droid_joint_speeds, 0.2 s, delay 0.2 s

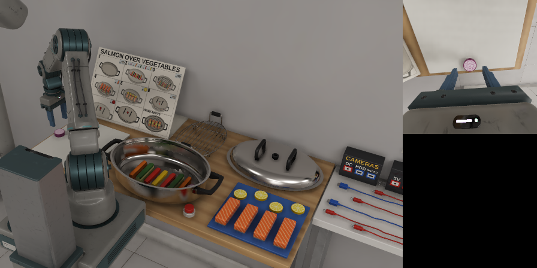R joints -37 38 17 95 -14 50 -27, 414 411 86, 0 -1 -100, -100 6 0, 59. Torso joints 560. Base. Camera -764 -697 1067, 77 32 -56, 41 -91 4

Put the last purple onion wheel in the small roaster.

[0.00, 0.02, 0.00, -0.01, 0.00, 0.01, 0.00, 0.46, 0.000, 0.000, 0.000, 0.00]
